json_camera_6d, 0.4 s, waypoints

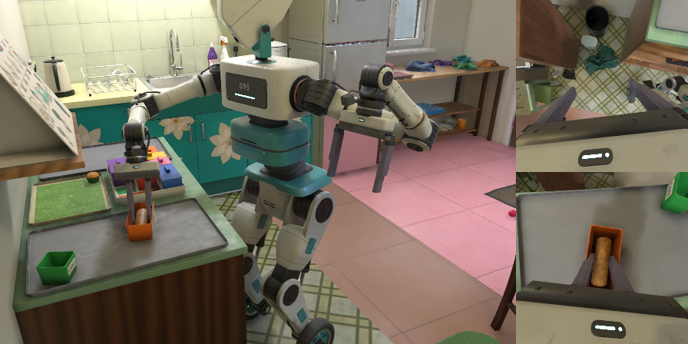R -352 138 1320, 9 99 -5, -99 8 -15, 37. L 243 19 1114, -17 96 21, -68 -27 68, 128. Base. Camera 675, -2 -92 -39
{"right": {"position": [-0.352, 0.138, 1.320], "rotation": [0.142, -0.061, -0.988, -0.986, 0.084, -0.147], "gripper": 0.037}, "left": {"position": [0.243, 0.019, 1.114], "rotation": [-0.712, 0.028, -0.702, -0.681, -0.271, 0.680], "gripper": 0.128}, "base": [0.000, 0.000, 0.000]}

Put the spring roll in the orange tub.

{"right": {"position": [-0.357, 0.083, 1.320], "rotation": [0.151, -0.046, -0.987, -0.984, 0.084, -0.155], "gripper": 0.036}, "left": {"position": [0.242, 0.019, 1.114], "rotation": [-0.711, 0.028, -0.702, -0.681, -0.271, 0.680], "gripper": 0.128}, "base": [0.000, 0.000, 0.000]}
